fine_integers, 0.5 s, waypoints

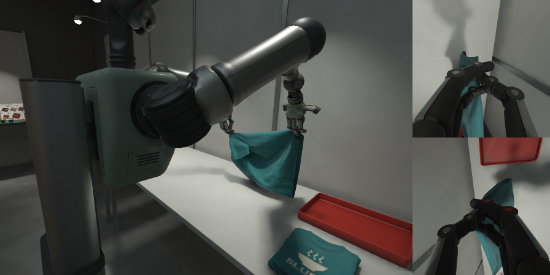R 757 -184 373, 45 1 -89, -89 -1 -45, 0, tips 0 -4 143, 23 -8 141, 0 11 150, -23 -7 142. L 756 234 314, 46 0 -89, 89 0 46, 0, tips 0 2 142, 23 11 141, 0 -13 150, -23 6 142. Base. Camera -147 -566 533, 65 73 -22, 75 -66 1
75693,-18410,37342,-19652,19463,-4623,0,0,-396,14263,2303,-781,14132,0,1088,14954,-2303,-682,14188,75577,23424,31361,19533,19578,4784,0,0,223,14182,2303,1055,14117,0,-1262,14978,-2303,631,14174,0,0,0

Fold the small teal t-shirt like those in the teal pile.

70721,-18441,31685,-19611,19410,-4646,0,0,1098,13393,2303,-827,14113,0,-974,14106,-2303,-770,14132,70551,23379,25494,19501,19537,4806,0,0,-1038,13442,2303,1052,14179,0,828,14065,-2303,597,14200,12,4,0
